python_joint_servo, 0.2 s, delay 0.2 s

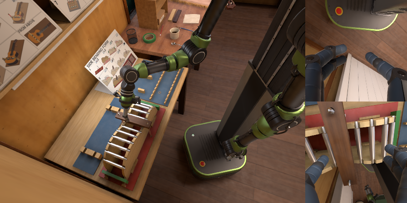R joints -15 17 84 25 -72 137, 587 -42 1035, -2 -3 -100, -56 -83 4, 102, tips 0 -60 146, 12 59 147, -12 59 147. L joints -3 -17 40 2 -63 1, 35 221 660, 0 0 -100, -100 0 0, 34, tips 0 26 146, 12 -25 147, -12 -25 147. Torso joints 841. Base. Camera 483 480 1846, -1 -56 -83, -98 17 -10
right.servo_j([-0.263, 0.293, 1.466, 0.436, -1.258, 2.399])
right.gripper.move(0.102)
right.move_thumb(0.000, -0.060, 0.146)
right.move_index(0.012, 0.059, 0.147)
right.move_middle(-0.012, 0.059, 0.147)
left.servo_j([-0.048, -0.299, 0.700, 0.033, -1.101, 0.023])
left.gripper.move(0.034)
left.move_thumb(0.000, 0.026, 0.146)
left.move_index(0.012, -0.025, 0.147)
left.move_middle(-0.012, -0.025, 0.147)
torso.move(0.841)
base.move(0.000, 0.000, 0.000)

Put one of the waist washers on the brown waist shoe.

right.servo_j([-0.047, 0.135, 1.569, 0.490, -1.247, 2.287])
right.gripper.move(0.068)
right.move_thumb(0.000, -0.043, 0.142)
right.move_index(0.012, 0.040, 0.142)
right.move_middle(-0.012, 0.040, 0.142)
left.servo_j([-0.043, -0.298, 0.700, 0.029, -1.101, 0.021])
base.move(0.000, 0.000, 0.001)
